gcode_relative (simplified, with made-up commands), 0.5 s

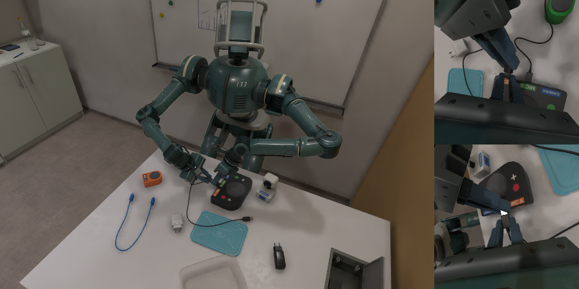R 419 54 92, -41 45 -79, 88 -4 -48, 15. L 416 92 91, 24 -39 -89, -96 5 -28, 11. Base. Camera 1086 403 907, -70 -32 -64, -44 90 3

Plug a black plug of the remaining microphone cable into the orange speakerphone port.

T1 G91 G1 X0.0 Y0.0 Z0.0 A0.0 B0.0 C0.0 S0.1
T2 G91 G1 X0.0 Y0.0 Z0.0 A0.0 B0.0 C0.0 S26.4
